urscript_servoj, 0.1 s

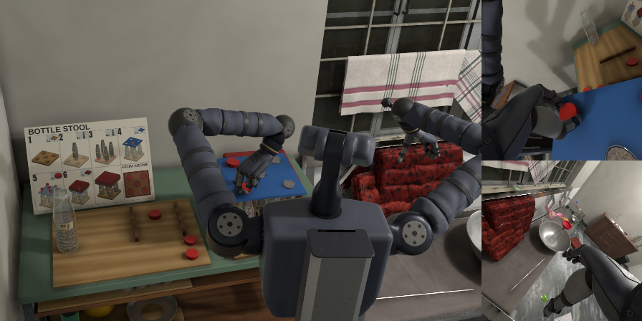R joints 140 54 -131 102 81 -97 104, 518 -399 304, 0 0 -100, 38 -92 0, 96, tips 15 -12 123, 21 106 124, 4 106 125, -12 107 122, -28 104 102. L joints 120 23 -110 104 126 -114 -163, 401 152 248, -1 2 -100, 56 -83 -2, 22, tips 43 -27 121, 20 -70 124, 5 -59 122, -10 -43 56, -22 -41 51. Torso joints 651. Base. Camera -1039 299 1255, 84 -7 -53, -5 -100 5
servoj([2.4473, 0.9369, -2.2800, 1.7871, 1.4197, -1.6972, 1.8108]) # right
rq_move(0) # right
set_thumb([0.015, -0.012, 0.123]) # right
set_index([0.021, 0.106, 0.124]) # right
set_middle([0.004, 0.106, 0.125]) # right
set_ring([-0.012, 0.107, 0.122]) # right
set_little([-0.028, 0.104, 0.102]) # right
servoj([2.0903, 0.4095, -1.9250, 1.8086, 2.2013, -1.9877, -2.8403]) # left
rq_move(196) # left
set_thumb([0.043, -0.027, 0.121]) # left
set_index([0.020, -0.070, 0.124]) # left
set_middle([0.005, -0.059, 0.122]) # left
set_ring([-0.010, -0.043, 0.056]) # left
set_little([-0.022, -0.041, 0.051]) # left
set_torso([0.651])
set_base([0.000, 0.000, 0.0000])

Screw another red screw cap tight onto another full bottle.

servoj([2.4387, 0.9248, -2.2784, 1.7733, 1.4228, -1.6934, 1.8088]) # right
set_middle([0.004, 0.106, 0.126]) # right
servoj([2.0714, 0.4153, -1.9320, 1.8149, 2.1629, -1.9661, -2.8668]) # left
rq_move(236) # left
set_thumb([0.020, -0.055, 0.113]) # left
set_index([0.022, -0.052, 0.120]) # left
set_middle([0.006, -0.053, 0.119]) # left
set_little([-0.021, -0.041, 0.051]) # left
set_base([0.000, 0.000, -0.0001])
